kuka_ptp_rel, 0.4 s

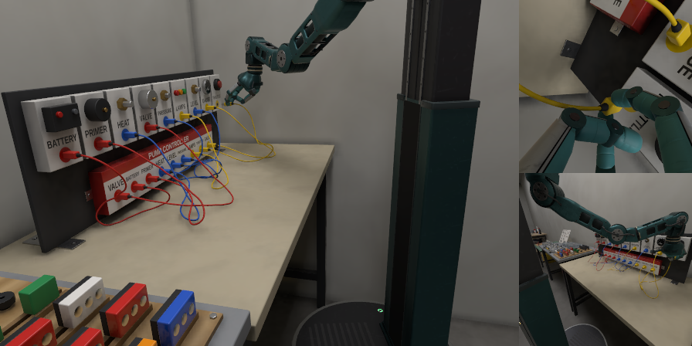R joints 62 53 55 4 -105 -45, 450 -519 201, 68 -19 -71, 68 -20 71, 23, tips 0 27 114, 14 8 151, -13 8 151. Torso joints 708. Base. Camera 312 963 372, 3 -95 -30, -100 -1 -5

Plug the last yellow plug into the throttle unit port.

PTP_REL {A1 -0.16, A2 0.47, A3 -1.07, A4 -0.02, A5 0.61, A6 0.12}
GRIP(7.8)
